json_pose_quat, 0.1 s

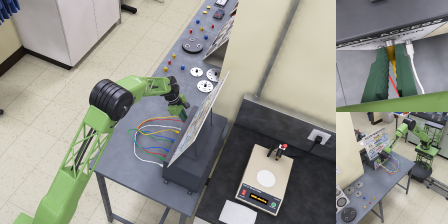R 933 -280 110, 0 -51 -86, -100 1 0, 12. Base. Camera -78 -550 1509, 57 21 -79, 41 -91 5
{"arm": {"position": [0.933, -0.280, 0.110], "rotation": [0.187, 0.677, -0.686, 0.187], "gripper": 0.012}, "base": [0.000, 0.000, 0.000]}

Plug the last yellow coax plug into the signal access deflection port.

{"arm": {"rotation": [0.188, 0.677, -0.687, 0.187], "gripper": 0.025}}
